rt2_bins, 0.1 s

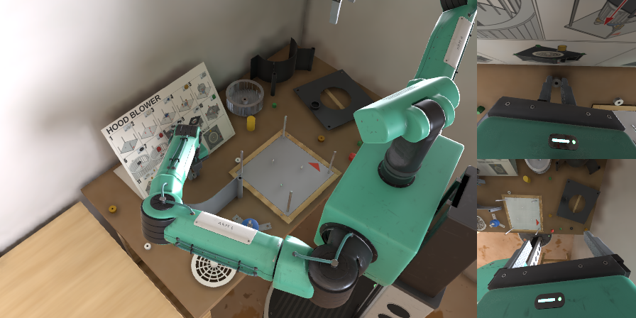R 393 -425 516, 0 0 -100, 0 -100 0, 110. L 639 27 24, 0 0 -100, -34 -94 0, 18. Base. Camera 52 632 1277, 32 -48 -81, -83 -55 0

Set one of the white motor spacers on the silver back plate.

0 128 128 128 128 128 128 0 122 118 141 128 128 128 255 128 128 128
